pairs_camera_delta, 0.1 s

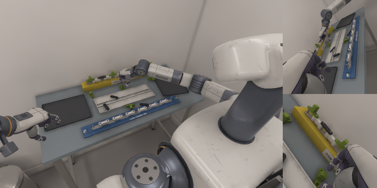R -117 -69 1048, -19 66 72, -77 -55 31, 14, tips 15 26 124, 15 67 125, 7 44 74, -10 40 66, -22 39 59. L -333 133 578, 5 57 82, -51 72 -47, 34, tips 15 -13 124, 15 -80 125, 7 -43 74, -10 -40 66, -22 -39 60. Base. Camera 712, 8 -74 -67

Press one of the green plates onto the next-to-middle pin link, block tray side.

R: position x=-3 y=-2 z=+3 rotation rx=-1.2 ry=+1.0 rz=-1.3 grip=-1 thumb thumb_x=+0 thumb_y=+0 thumb_z=+0 index index_x=+0 index_y=+0 index_z=+0 ring ring_x=+0 ring_y=+1 ring_z=+0 little little_x=+0 little_y=+0 little_z=+0 | L: position x=+0 y=+0 z=+0 grip=+1 thumb thumb_x=-1 thumb_y=+1 thumb_z=+0 index index_x=+0 index_y=+0 index_z=+0 middle middle_x=+0 middle_y=+0 middle_z=+0 ring ring_x=+0 ring_y=+0 ring_z=+0 little little_x=+0 little_y=+0 little_z=+0 | base forward=+0 left=+0 turn_left=+0.0
